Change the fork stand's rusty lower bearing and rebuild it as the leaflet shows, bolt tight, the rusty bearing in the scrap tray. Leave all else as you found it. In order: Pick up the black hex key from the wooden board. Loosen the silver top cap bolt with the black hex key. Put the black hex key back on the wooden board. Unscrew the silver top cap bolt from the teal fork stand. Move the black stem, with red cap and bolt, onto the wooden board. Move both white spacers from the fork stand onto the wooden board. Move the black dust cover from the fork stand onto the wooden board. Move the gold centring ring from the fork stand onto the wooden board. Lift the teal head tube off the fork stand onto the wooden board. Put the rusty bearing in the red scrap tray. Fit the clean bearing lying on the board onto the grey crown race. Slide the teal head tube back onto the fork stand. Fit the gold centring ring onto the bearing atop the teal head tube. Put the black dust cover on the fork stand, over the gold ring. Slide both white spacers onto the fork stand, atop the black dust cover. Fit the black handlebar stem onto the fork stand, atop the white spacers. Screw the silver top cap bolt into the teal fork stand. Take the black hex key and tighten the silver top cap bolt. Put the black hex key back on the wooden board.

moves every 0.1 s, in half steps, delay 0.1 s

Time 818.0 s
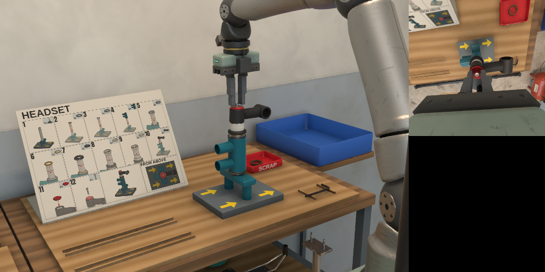C517 R520573551500600500587499549018e573505478

R500500500500500500482
hold
hold
hold
R500502500498508501500
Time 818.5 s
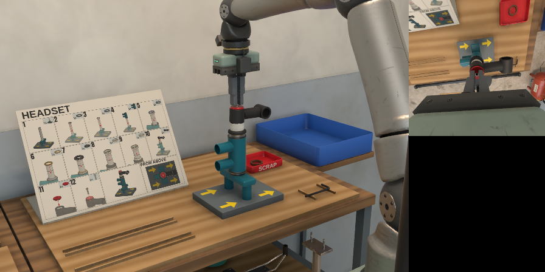C517 R520573551500600500587499549007e573505478

R500502500500550500500
R500502500500594500500
R500502500500614500500
R500502500500616500500
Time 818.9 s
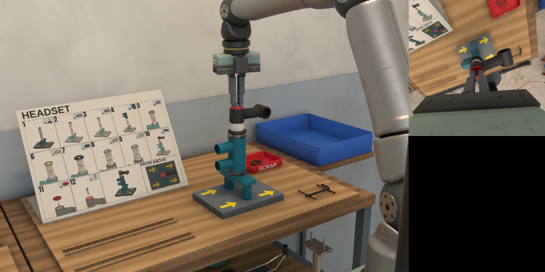C517 R520573551500600500599500514007e572505477

R500502500500616500500
R500502500500616500500
R500502500500618500500
R500502500500618500500
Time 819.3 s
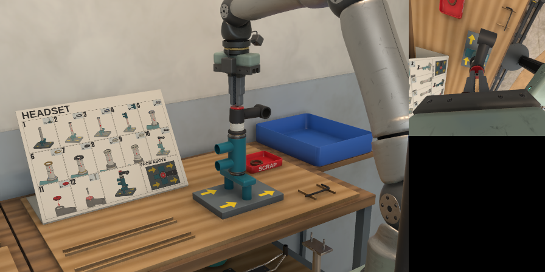C517 R520573551500600500573500432007e569504475

R500502500499616498500
R500502500499616498500
R500502500500616500500
R500502500500616500500
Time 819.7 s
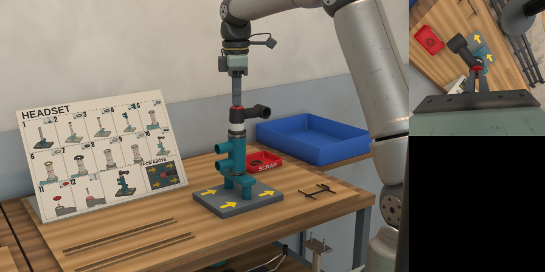C517 R520573551500600500492500400007e565504473

R500502500500616500500
R500502500500616500500
R500502500500618500500
R500502500500618500500
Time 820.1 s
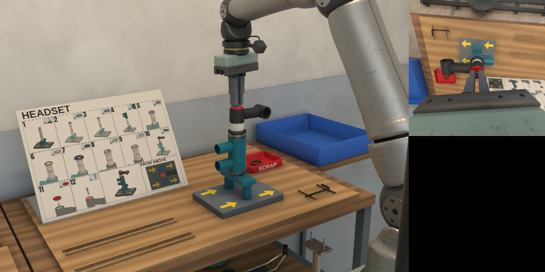C517 R520573551500600500418500443007e562504471

R500502500500616500500
R500502500498616501500
R500502500500616500500
R500502500500616500500
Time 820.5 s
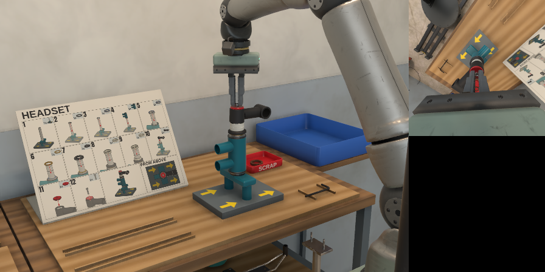C517 R520573551500600500404500529007e559504470

R500502500500616500500
R500502500500616500500
R500502500500618500500
R500502500500618500500
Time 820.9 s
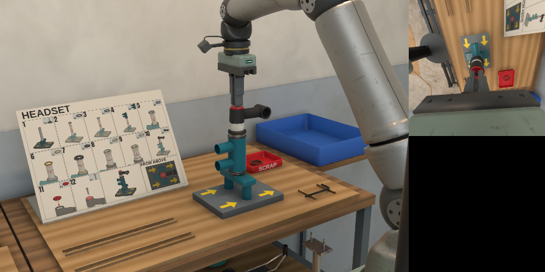C517 R520573551500600500462500593007e555505468

R500502500500616500500
R500502500500616500500
R500502500500616500500
R500502500499608498500
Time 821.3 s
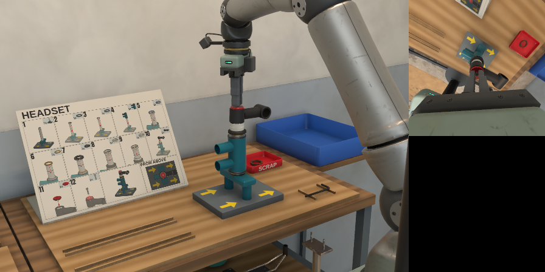C517 R520573551500600500549500587007e551505466

R500502500500568500500
R500502500500524500500
hold
hold
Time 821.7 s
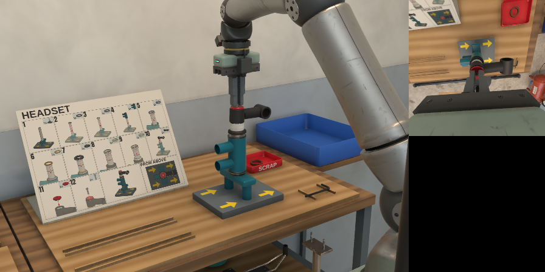C517 R520573551500600500586500551007e549506465

R500502500500498500511
hold
hold
hold
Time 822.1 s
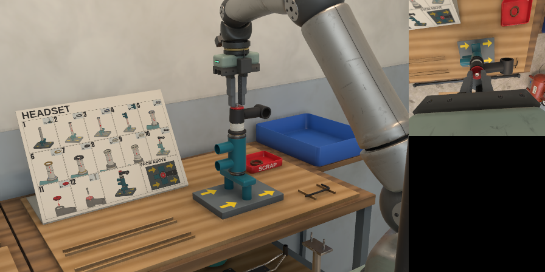C517 R520573551500600500586500551018e549506465

R500500500500492500500
R500500500500450500500
R500500500500406500500
R500498500500388500500
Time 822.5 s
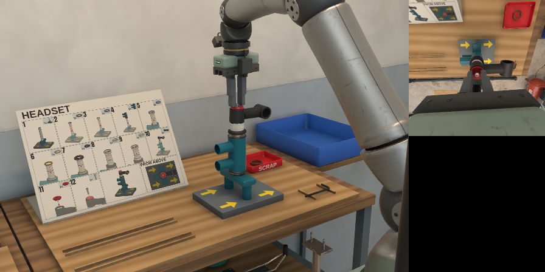C517 R520573551500600500576500565018e550506466

R500498500500384500500
R501500502500384500500
R500500500500384500500
R500500500500384500500
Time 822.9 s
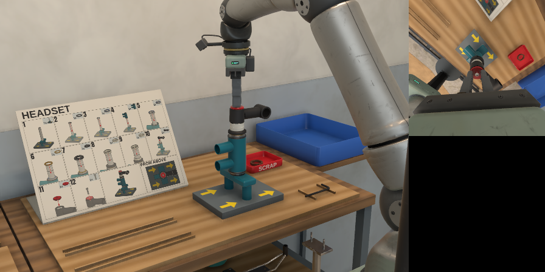C517 R520573551500600500499500600018e554505467

R500500500498384501500
R500500500498382501500
R500500500500382500500
R500500500501384502500
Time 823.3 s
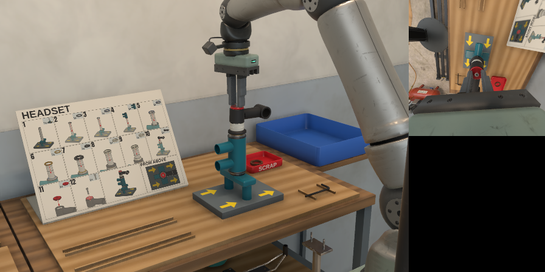C517 R520573551500600500422500562018e558504469

R500500500500384500500
R500500500500384500500
R499500498500384500500
R500500500500384500500
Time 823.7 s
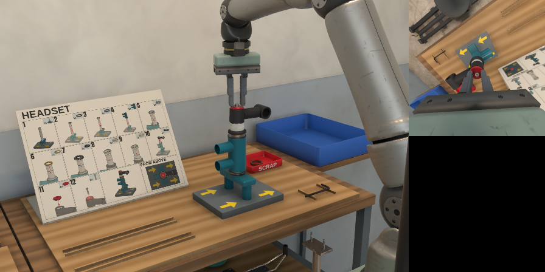C517 R520573551500600500402500478018e561504471

R500500500500384500500
R500500500500382500500
R500500500500382500500
R500500500500384500500
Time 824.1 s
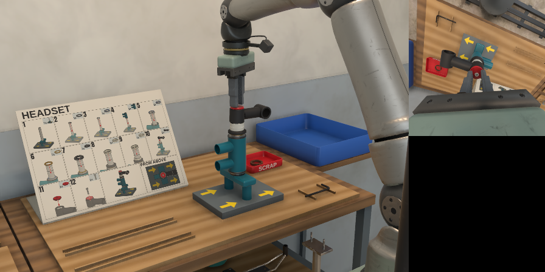C517 R520573551500600500456500410018e565504473

R500500500500384500500
R500500500500384500500
R500500500500384500500
R500500500500384500500
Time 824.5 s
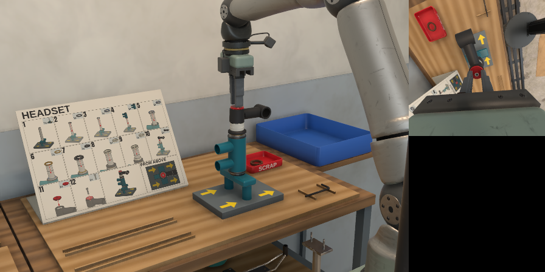C517 R520573550500600500542500409018e568504475

R500500500500384500500
R500500500500384500500
R500500500501384502500
R500500500501384502500e510500505
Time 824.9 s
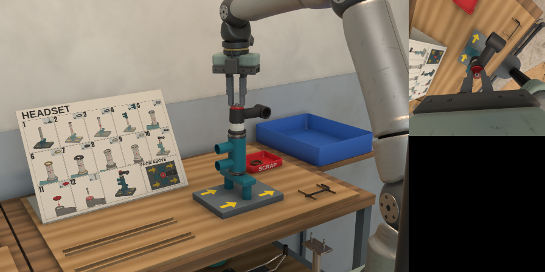C517 R520573551501600500597499476018e571505477

R501500502500390500500
R498500501500432500500
R500500500500478500500
hold
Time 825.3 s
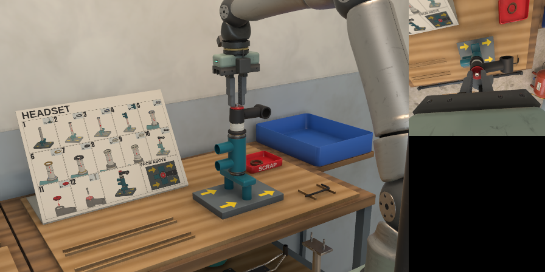C517 R520573551500600500588500547018e573505478

hold
R500500500500500500481
hold
R500502500
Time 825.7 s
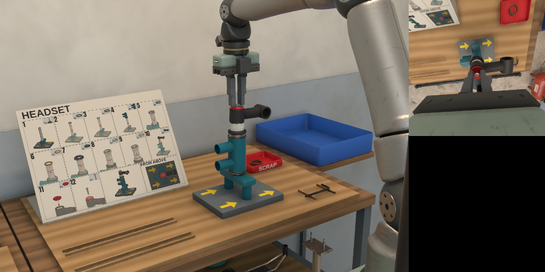C517 R520573551500600500587500549008e573505478

hold
R500502500500510500500
R500502500500550500500
R500502500500594500500
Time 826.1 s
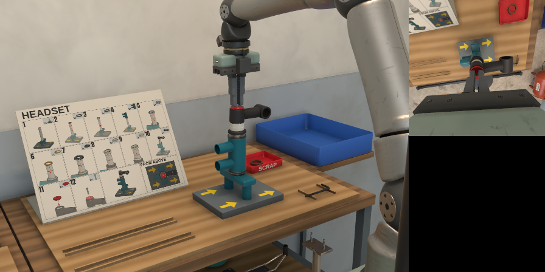C517 R520573551500600500591500541007e573505478

R500502500500614500500
R500502500500616500500
R500502500500616500500
R500502500500618500500
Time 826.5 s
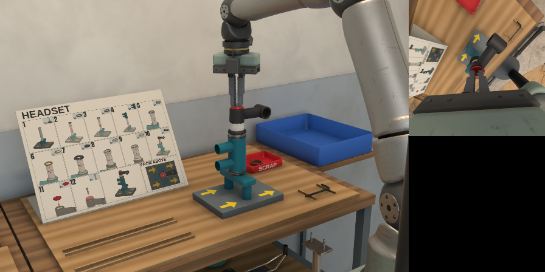C517 R520573551500600500591500460007e570504476

R500502500500618500500
R500502500499616498500
R500502500499616498500
R500502500500618500500
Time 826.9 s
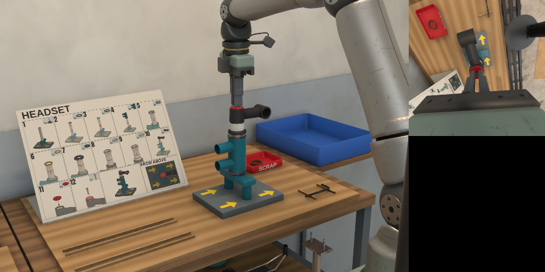C517 R520573551500600500526500403007e567504474

R500502500500618500500
R500502500500616500500
R500502500500616500500
R500502500500616500500
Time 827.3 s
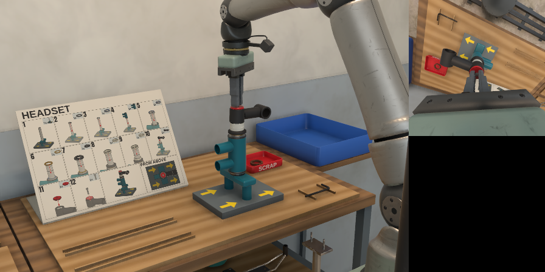C517 R520573551500600501441500420007e564504472

R500502500500616500500
R500502500500616500500
R500502500498616501500
R500502500498616501500
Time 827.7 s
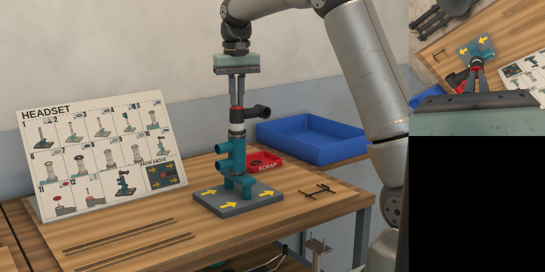C517 R520573551500600500400500496007e560504470

R500502500500616500500
R500502500500618500500
R500502500500618500500
R500502500500616500500
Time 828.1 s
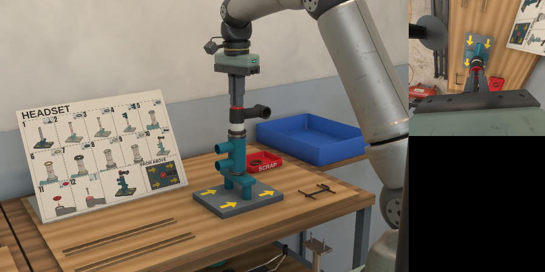C517 R520573551500600500434500575007e557504469

R500502500500616500500
R500502500500616500500
R500502500500616500500
R500502500500616500500
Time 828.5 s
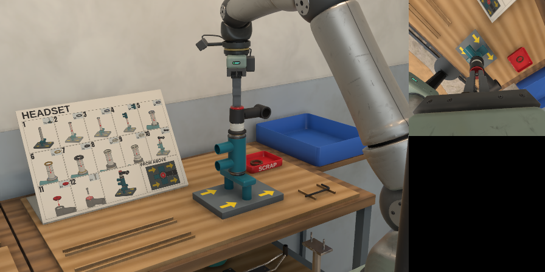C517 R520573551500600500517500599007e553505467

R500502500500618500500
R500502500500610500500
R500502500499568498500
hold
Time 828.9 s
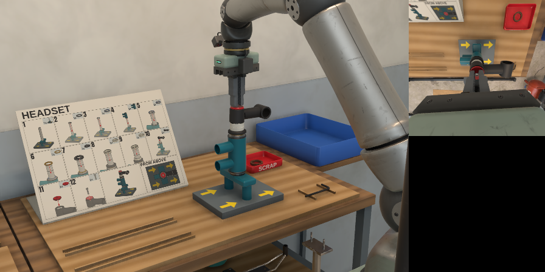C517 R520573551500600500584500555008e549506465

R500502500500504500500
hold
hold
R500502500500500500516
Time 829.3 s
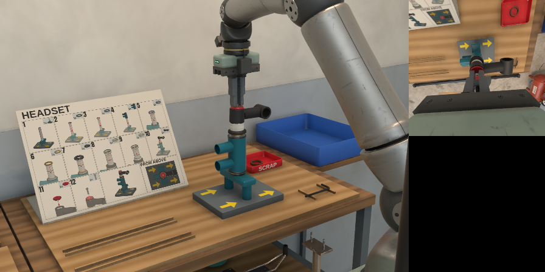C517 R520573551500600500586500551008e549506465

hold
hold
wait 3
R500490500500480500500
R502480501500458500500
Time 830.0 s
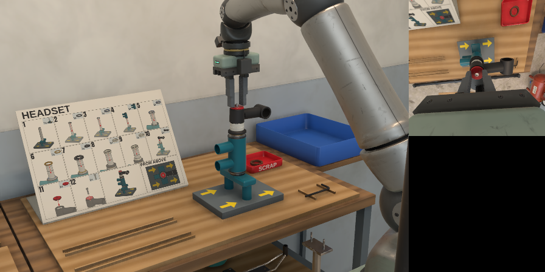C517 R520574551500600500586500551024e548506465

R506472500500436500500
R508468500500416500500
R516472499500404500500
R522480498498402501500
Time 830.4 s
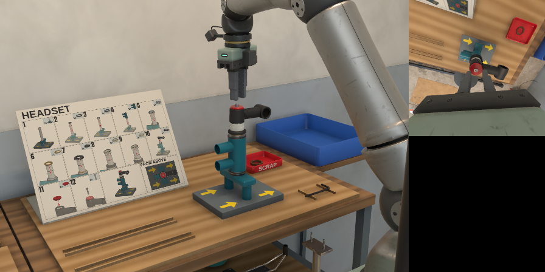C517 R521568551500600501553499585024e552505466

R529490498498400501500
R533498499500398500500
R539510497500400500500
R545518497500400500500
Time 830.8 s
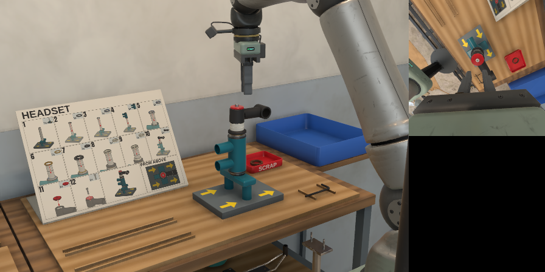C517 R527565550500600500480500598024e559502466

R547522497498398499500
R547522497496400499500
R545522497495400497500
R545520497494400493500
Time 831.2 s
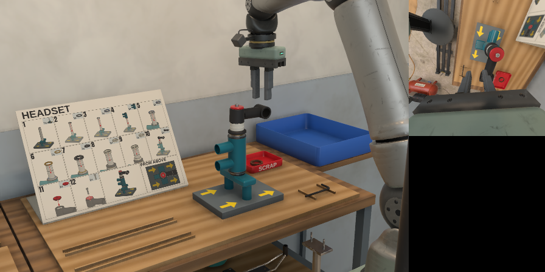C517 R537570549501600499417501556024e565500465

R543518496491400492500
R541518497489400491500
R541518497490400488500
R539518499490400488500
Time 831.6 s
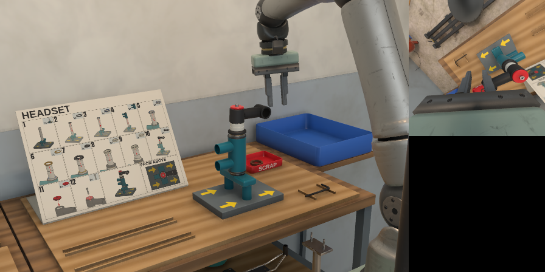C517 R547574549509600496402508483024e569500466

R539516499488400487500
R539518499489400484500
R538520502489402484500
R536522502489402484500
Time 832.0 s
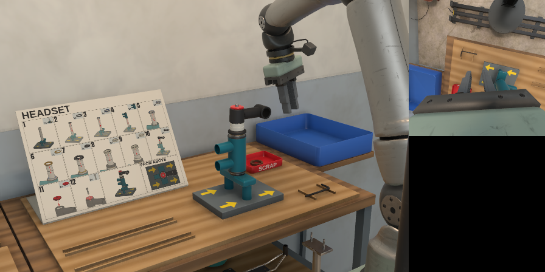C517 R555578549521598499442512419024e571499466

R534532503489402484500
R534544501490402486500
R532566503490408486500
R528588502492420488500
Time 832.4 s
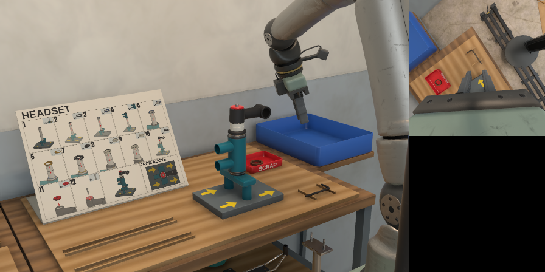C517 R563586549529595511515507401024e574498463

R517606501495450491500
R506612500497478497500
R500612500
R500606500
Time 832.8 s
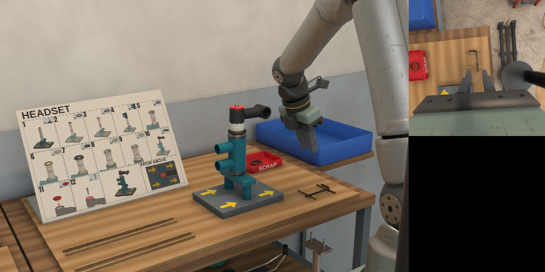C517 R567608550529594518553500415024e573500469

R499588498e469530542
R499566498
R500546500
R501534502
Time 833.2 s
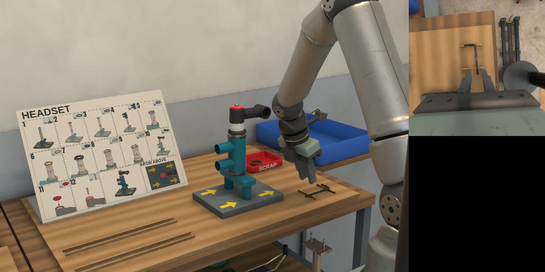C517 R567627549529594518553500415024e567507479

R500520500
hold
hold
hold
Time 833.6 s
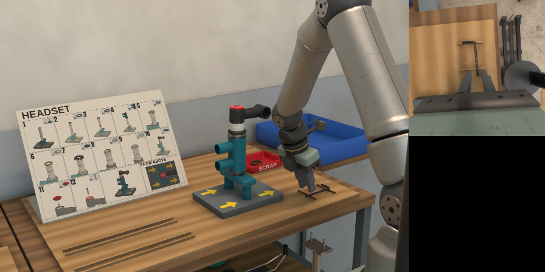C517 R567632550529594518553500415024e566509482

R501516498
R501530498
R500530500
R500520500
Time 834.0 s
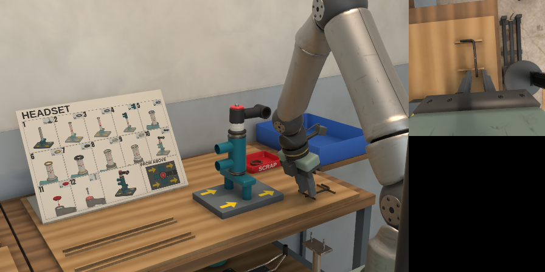C517 R567636549529594518553500415024e565510483

R500510500
R498502501
hold
hold
R500500500500500500475
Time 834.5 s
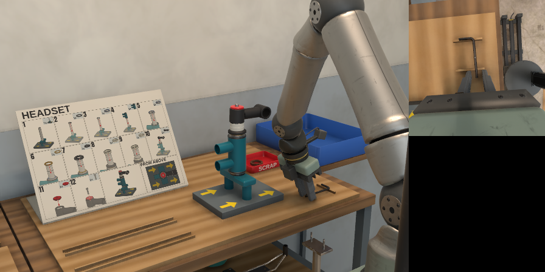C517 R567638549529594518553500415024e564512485

hold
hold
hold
hold
